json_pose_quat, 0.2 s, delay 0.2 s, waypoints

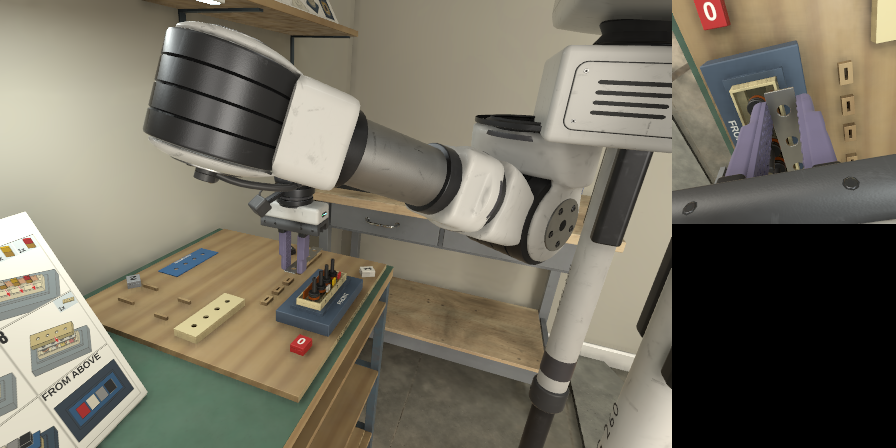R 582 -68 125, 0 1 -100, 100 2 0, 21. Base. Camera 275 495 450, 35 -87 -36, -92 -39 5
{"arm": {"position": [0.582, -0.068, 0.125], "rotation": [0.002, -0.701, -0.713, -0.003], "gripper": 0.021}, "base": [0.000, 0.000, 0.000]}

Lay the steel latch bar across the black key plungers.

{"arm": {"position": [0.549, -0.089, 0.112], "rotation": [-0.001, -0.704, -0.710, 0.000], "gripper": 0.015}}
